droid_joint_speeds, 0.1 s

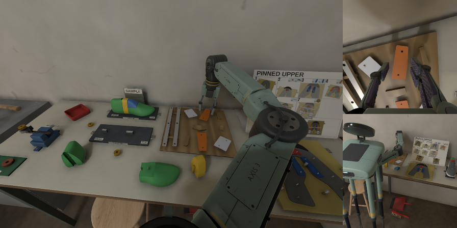R joints 55 103 -88 67 -79 96 36, 812 -222 55, 1 0 -100, -39 -92 0, 54. Torso joints 570. Base. Camera 241 -4 491, 77 -3 -63, -4 -100 0

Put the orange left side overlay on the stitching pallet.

[0.01, 0.01, 0.01, 0.02, 0.00, 0.00, 0.01, 0.55, 0.000, 0.000, 0.000, 0.00]
